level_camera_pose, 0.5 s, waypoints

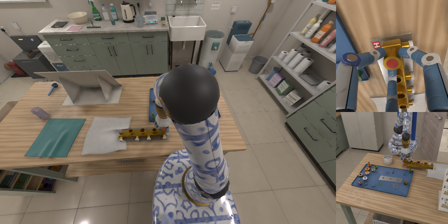R -20 644 344, 0 100 0, -60 0 -80, 29, tips 0 -22 147, 19 11 147, -20 13 147. Base. Head -4 54. Camera 1588, 0 81 59, 100 0 0
R495661336500600500440500420029t500500500i500500500m500500500 B500500500 E500500

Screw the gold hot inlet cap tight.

R495661336500600500400500509026t500501500i499500500m503497499
